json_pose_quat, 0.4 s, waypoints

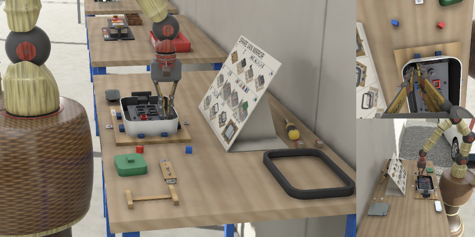R 404 -155 67, 0 0 -100, -89 45 0, 8. Base. Camera -467 -1617 658, 50 80 -33, 85 -53 1
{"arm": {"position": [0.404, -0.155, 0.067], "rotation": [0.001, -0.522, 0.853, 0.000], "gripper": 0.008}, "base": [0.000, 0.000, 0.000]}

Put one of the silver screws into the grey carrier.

{"arm": {"position": [0.402, -0.155, 0.065], "rotation": [0.000, -0.521, 0.854, 0.002], "gripper": 0.005}, "base": [0.001, 0.000, 0.000]}
